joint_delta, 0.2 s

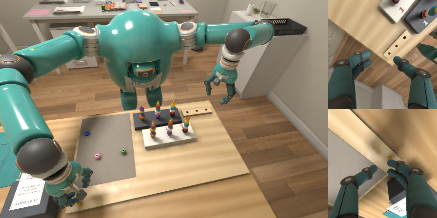R joints 117 62 -91 67 104 -83 75, 635 -285 70, 0 0 -100, 69 -73 0, 22, tips 0 -20 145, 12 19 147, -12 19 146. L joints 109 88 -59 121 -71 99 -83, 419 260 172, 0 1 -100, -82 -58 -1, 50, tips 0 34 145, 12 -33 147, -12 -33 147. Torso joints 379. Base. Camera 840 -95 622, -65 20 -74, 24 97 5

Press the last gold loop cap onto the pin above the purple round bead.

R487483505437498501460500t500500500i500500500m500500500 L500500500500501500500499t500500500i500500500m500501500
